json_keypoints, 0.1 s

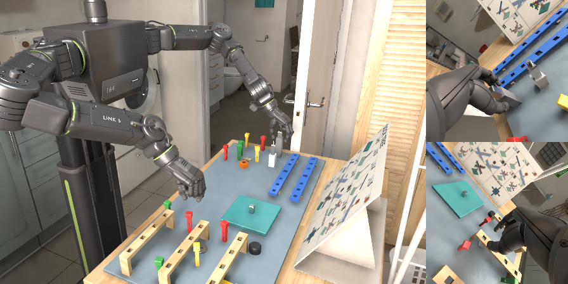R 481 -200 985, 0 0 -100, 98 19 0, 12, tips 13 22 104, 13 58 105, 5 36 62, -8 34 55, -18 32 49. L 547 360 933, 0 0 -100, -100 0 0, 36, tips 13 -15 104, 20 -64 105, 5 -63 105, -8 -34 56, -18 -33 50. Base. Camera 860 -811 1476, -41 80 -43, 89 45 -2
{"right": {"points": [480.5, -199.5, 1104.9, 465.1, -202.8, 984.8, 497.0, -196.5, 985.0], "thumb": [12.7, 21.8, 104.4], "index": [12.8, 57.8, 105.4], "middle": [5.2, 36.1, 62.2], "ring": [-8.2, 33.6, 55.0], "little": [-18.0, 32.1, 49.2]}, "left": {"points": [547.1, 360.5, 1052.5, 518.9, 360.5, 932.6, 574.7, 360.5, 932.5], "thumb": [12.7, -15.1, 104.4], "index": [19.6, -63.9, 105.4], "middle": [5.4, -63.2, 105.3], "ring": [-8.2, -34.1, 55.6], "little": [-18.1, -32.8, 50.5]}, "base": [0.0, 0.0, 0.000]}

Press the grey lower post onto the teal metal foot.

{"right": {"points": [453.9, -244.7, 1125.4, 438.5, -248.8, 1005.3, 470.3, -240.8, 1005.4], "thumb": [12.9, 21.7, 104.0], "index": [12.7, 57.4, 105.4], "middle": [5.1, 36.3, 62.2], "ring": [-8.2, 33.6, 55.6], "little": [-17.9, 33.1, 50.1]}, "left": {"points": [547.1, 360.5, 1052.5, 518.6, 360.5, 932.6, 575.0, 360.5, 932.5], "thumb": [12.9, -14.6, 104.6], "index": [19.6, -63.5, 105.5], "middle": [5.4, -63.3, 105.3], "ring": [-8.2, -34.0, 55.9], "little": [-17.8, -32.7, 49.8]}, "base": [0.0, 0.1, 0.000]}
